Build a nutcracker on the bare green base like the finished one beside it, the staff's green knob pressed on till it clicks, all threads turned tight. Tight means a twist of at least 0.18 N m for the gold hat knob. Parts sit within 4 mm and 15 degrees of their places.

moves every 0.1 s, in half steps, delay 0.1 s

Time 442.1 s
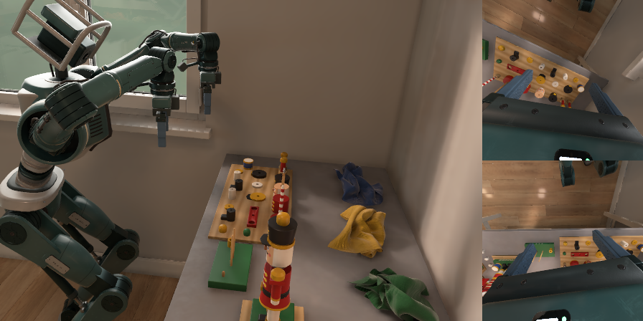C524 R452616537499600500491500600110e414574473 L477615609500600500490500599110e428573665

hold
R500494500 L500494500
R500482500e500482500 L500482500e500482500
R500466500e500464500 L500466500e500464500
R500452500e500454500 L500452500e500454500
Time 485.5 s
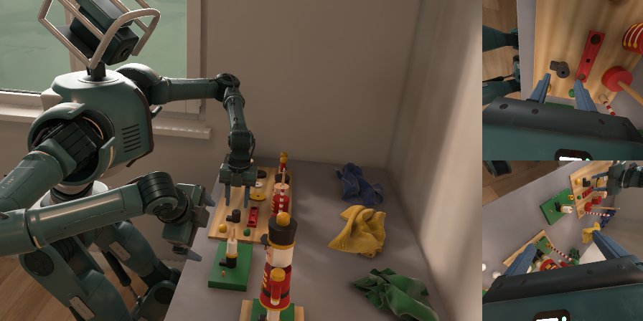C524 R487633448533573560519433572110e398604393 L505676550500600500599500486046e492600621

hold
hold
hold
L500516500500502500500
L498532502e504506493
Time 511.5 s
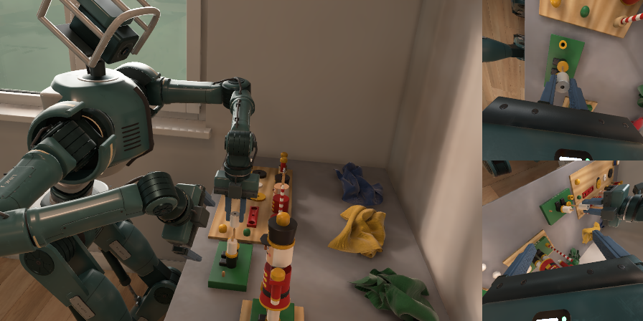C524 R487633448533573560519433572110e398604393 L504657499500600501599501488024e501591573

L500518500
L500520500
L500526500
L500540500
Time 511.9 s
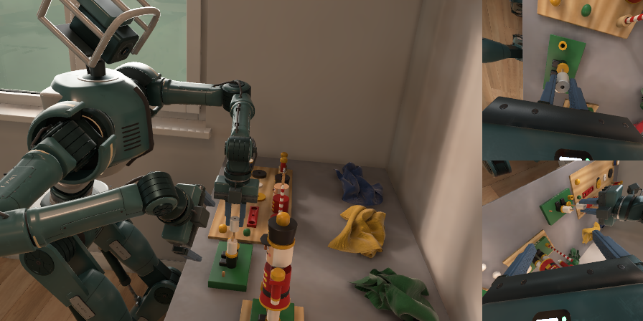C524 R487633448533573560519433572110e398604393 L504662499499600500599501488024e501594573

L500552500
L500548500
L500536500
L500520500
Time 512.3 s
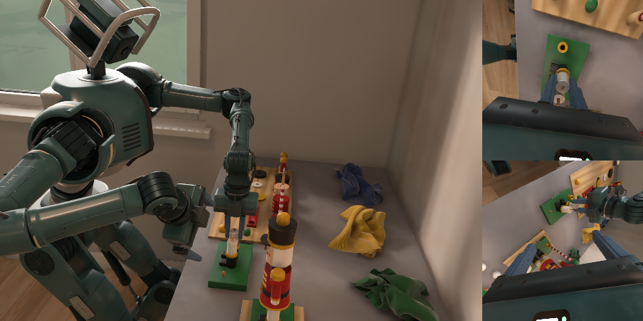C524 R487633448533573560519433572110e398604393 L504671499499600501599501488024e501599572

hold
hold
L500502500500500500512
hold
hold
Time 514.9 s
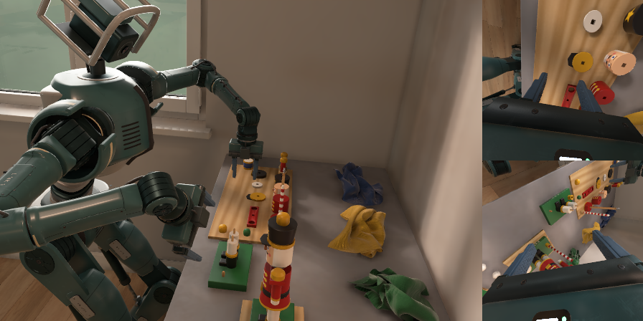C524 R487633448533573560519433571110e398603393 L511669592499600500599501489058e466594648

L509506610
L509506610
L509506610
L509508610
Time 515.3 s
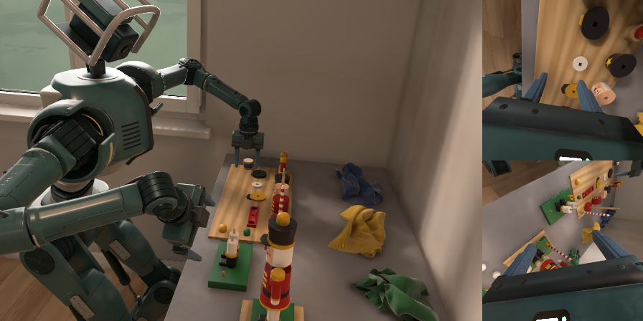C524 R487633448533573560519433571110e398603393 L513670615499600500599501489058e453595655

L509510608
L509514610
L509520608
L508524604
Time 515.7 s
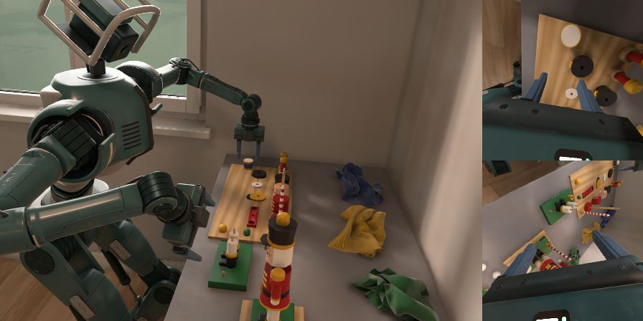C524 R487633448533573560519433571110e398603393 L515672636499600500599501489058e447596657

L509526581500500500500
L505526558
L503518527
L500506508
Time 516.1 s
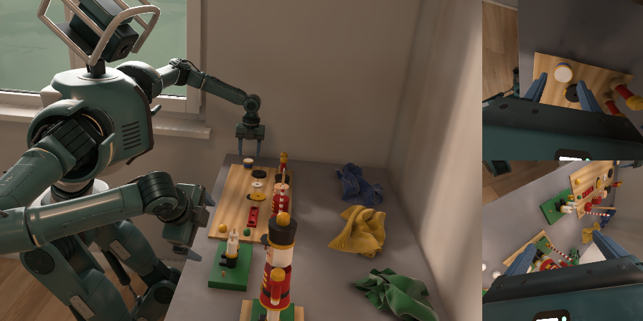C524 R487633448533573560519433572110e398603393 L516678652499600500599501489058e446597657

hold
hold
hold
L500520500
L500538500
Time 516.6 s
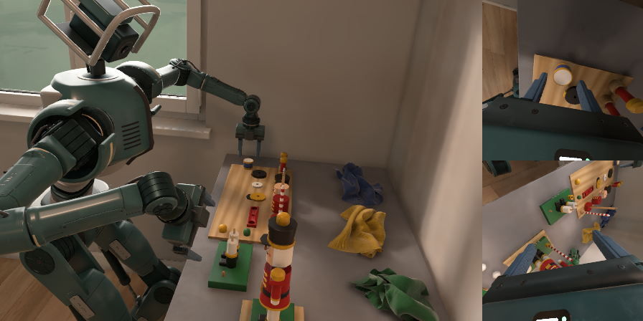C524 R487633448533573560519433572110e398603393 L516679652499600500599501489058e447597657

L500544500
L500536500502500500500
L500520500
hold
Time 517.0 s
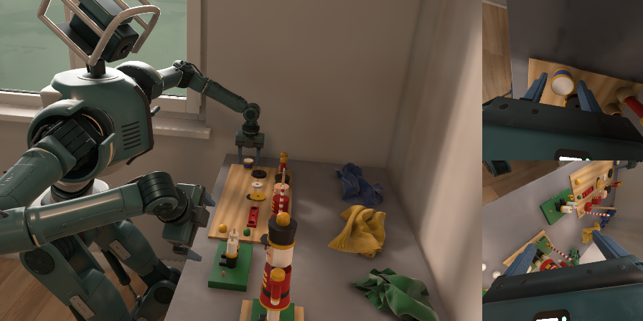C524 R487633448533573560519433572110e398603393 L516687652499600501599501489058e449598656

L500500500
L500500500500500500473
hold
hold
hold
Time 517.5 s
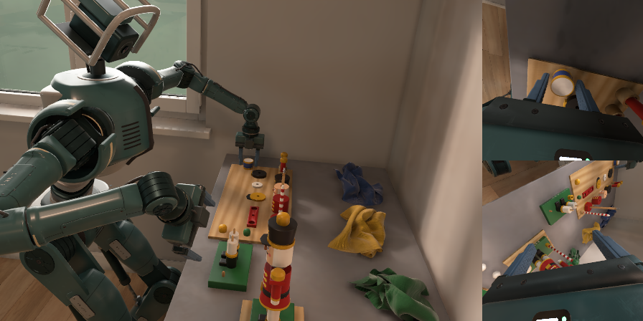C524 R487633448533573560519433572110e398603393 L516687652499600501599501489042e449599656

hold
hold
L500500500500500500492
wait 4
L498480487
L496462469
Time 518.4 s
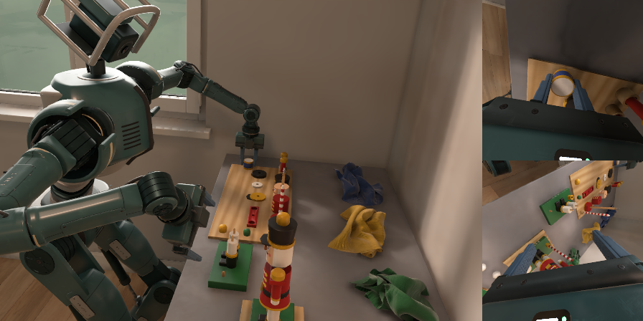C524 R487633448533573560519433572110e398603393 L516687652499600501599501489039e449599656

L494460438
L489468410
L488476396
L487484391
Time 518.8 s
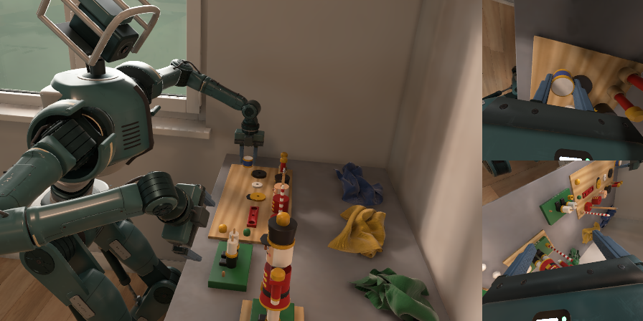C524 R487633448533573560519433572110e398603393 L514679637499600501599501489039e448597656

L487490389
L487492389498502500500e537498487
L487492391e544496482
L487494391
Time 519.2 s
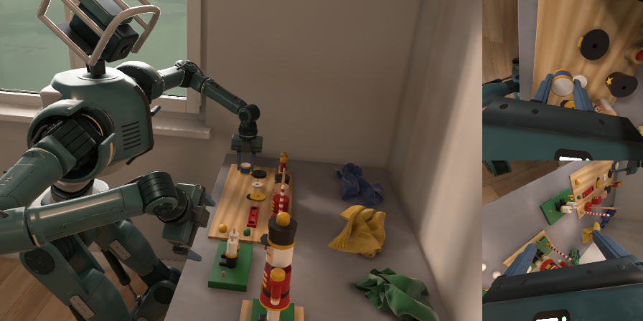C524 R487633448533573560519433572110e398603393 L512677616499600501599501488039e453597655

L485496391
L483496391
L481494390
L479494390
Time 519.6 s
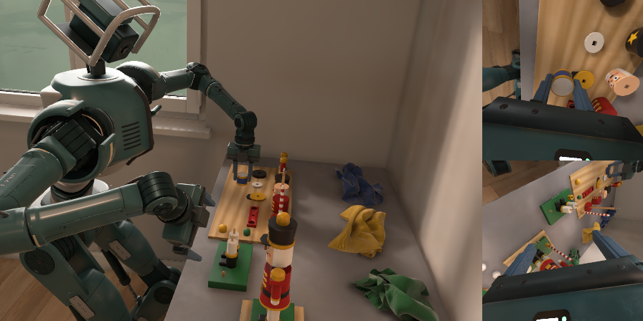C524 R487633448533573560519433572110e398603393 L508675590499600501599501488039e468599647

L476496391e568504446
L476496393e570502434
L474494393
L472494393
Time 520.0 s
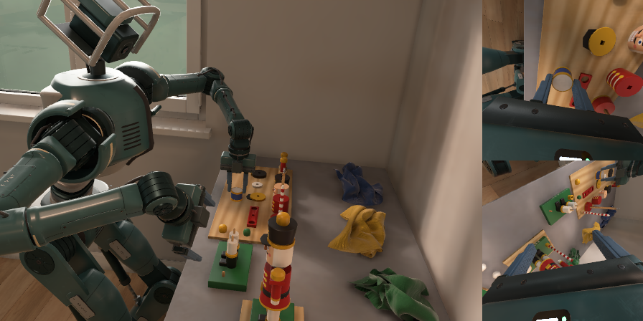C524 R487633448533573560519433572110e398603393 L504674567500600501599501488031e483600633

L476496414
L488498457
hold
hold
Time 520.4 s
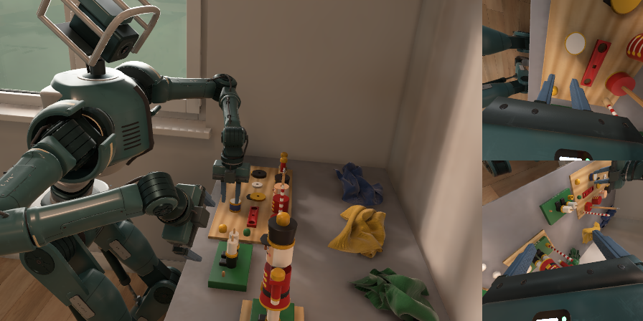C524 R487633448533573560519433572110e398603393 L500673552500600501599500488031e489601625

L504510519500500500527
L511518539
L515514558
L517504567
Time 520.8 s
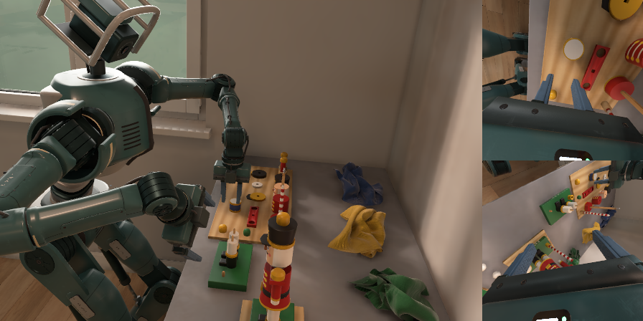C524 R487633448533573560519433572110e398603393 L501676558500600501599501488045e485602630

L515506556
L513514539
L506512520
hold
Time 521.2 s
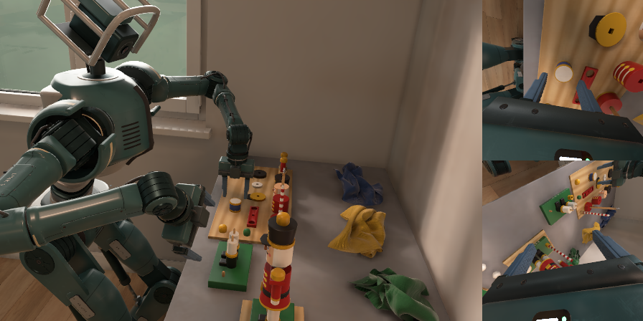C524 R487633448533573560519433572110e398603393 L504677568500600500599501488058e480602636

L500500500
hold
hold
L500520500498498500500
L498540498
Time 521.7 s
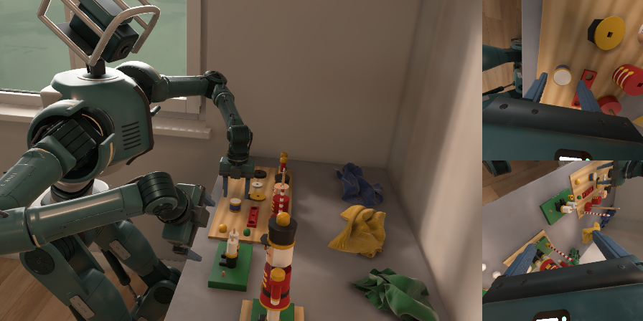C524 R487633448533573560519433572110e398603393 L504678569500600500599500488058e480602636

L498546500
L500538500500500498500
L500522500
hold
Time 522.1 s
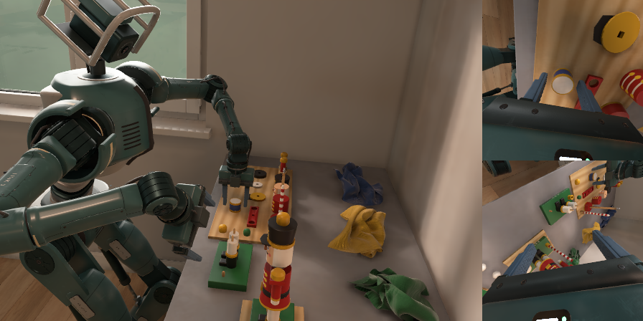C524 R487633448533573560519433572110e398603393 L504687569500600500599500489058e480606635

hold
L500500500500500500473
hold
hold
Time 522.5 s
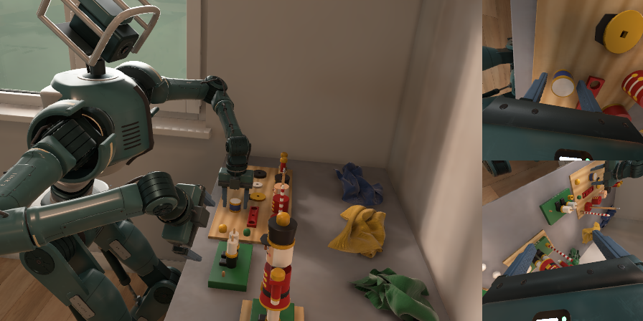C524 R487633448533573560519433572110e398603393 L504687569500600500599500489049e480606635

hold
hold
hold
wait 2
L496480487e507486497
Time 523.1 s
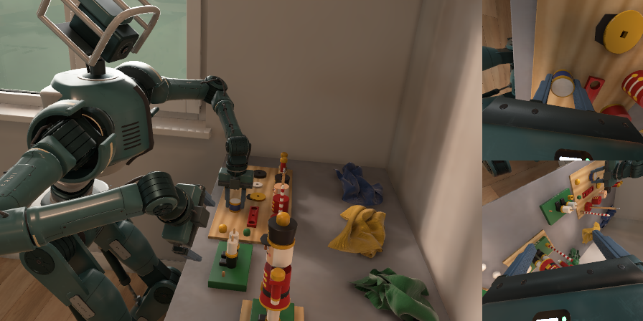C524 R487633448533573560519433572110e398603393 L504687569500600500599500489039e480606635

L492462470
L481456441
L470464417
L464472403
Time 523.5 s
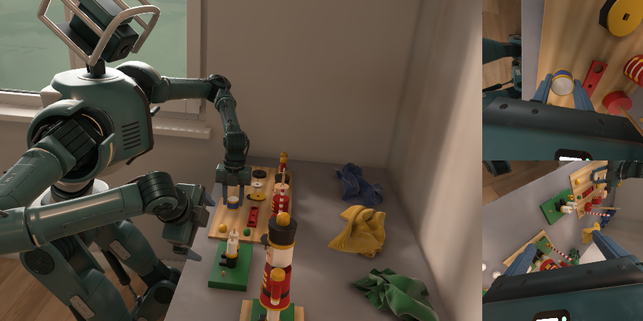C524 R487633448533573560519433572110e398603393 L500679557501600500599499489039e486604628

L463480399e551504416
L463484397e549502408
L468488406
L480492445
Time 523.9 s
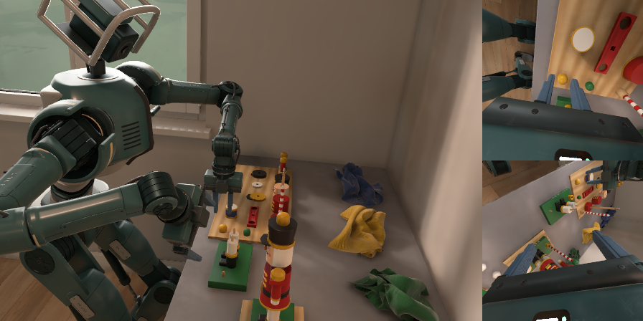C524 R487633448533573560519433572110e398603393 L494676538501600500599499489031e494605614

hold
hold
L506506520500500500527
L515512540
